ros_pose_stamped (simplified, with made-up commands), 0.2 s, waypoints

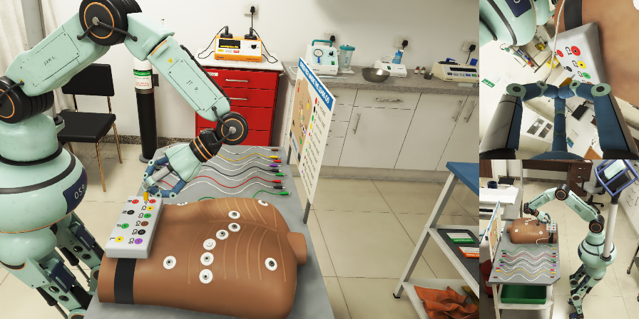R 354 -209 176, -78 -21 -59, 44 -85 -29, 0, tips 0 -9 133, 7 3 131, -6 5 133. Base. Camera 538 -828 631, 5 86 -50, 100 -2 6
pose: {position: {x: 0.3537, y: -0.2088, z: 0.1757}, orientation: {x: -0.848, y: -0.272, z: 0.454, w: 0.024}}
gripper: {position: 0.0000}
thumb: {thumb_x: 0.0000, thumb_y: -0.0088, thumb_z: 0.1327}
index: {index_x: 0.0066, index_y: 0.0027, index_z: 0.1307}
middle: {middle_x: -0.0060, middle_y: 0.0051, middle_z: 0.1332}
base: {forward: 0.0000, left: 0.0000, turn_left: 0.000}

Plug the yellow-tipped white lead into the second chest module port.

pose: {position: {x: 0.3551, y: -0.2083, z: 0.1746}, orientation: {x: -0.849, y: -0.279, z: 0.448, w: 0.034}}
thumb: {thumb_x: 0.0000, thumb_y: -0.0030, thumb_z: 0.1294}
index: {index_x: 0.0015, index_y: 0.0005, index_z: 0.1274}
middle: {middle_x: 0.0020, middle_y: -0.0010, middle_z: 0.1270}
base: {forward: 0.0004, left: 0.0005, turn_left: -0.001}
